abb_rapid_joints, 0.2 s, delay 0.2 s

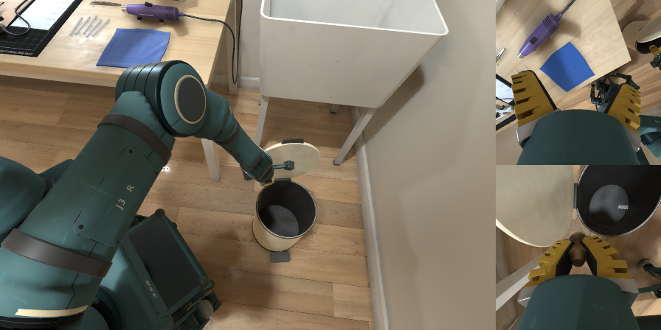R joints -37 95 -38 86 -60 -15 -56, 584 8 546, 35 8 -93, -37 -90 -22, 7. L joints 22 35 -7 57 -14 78 -25, 583 514 1012, 0 0 -100, 0 -100 0, 87. Torso joints 19. Camera 300 -224 1281, 31 36 -88, 79 -62 3
T_ROB_R: MoveAbsJ [-37.2,94.8,-37.6,85.6,-60.4,-15.0,-56.3], vmax, fine, tool0;
T_ROB_R: g_MoveTo 7.4;
T_ROB_L: MoveAbsJ [21.7,35.5,-7.1,57.5,-14.0,78.2,-25.3], vmax, fine, tool0;
T_ROB_L: g_MoveTo 87.0;
Set_torso [18.7];

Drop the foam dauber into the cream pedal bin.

T_ROB_R: MoveAbsJ [-30.8,109.0,-46.9,73.7,-48.0,-21.1,-62.3], vmax, fine, tool0;
T_ROB_R: g_MoveTo 1.4;
T_ROB_L: MoveAbsJ [21.7,35.5,-7.1,57.4,-14.0,78.3,-25.3], vmax, fine, tool0;
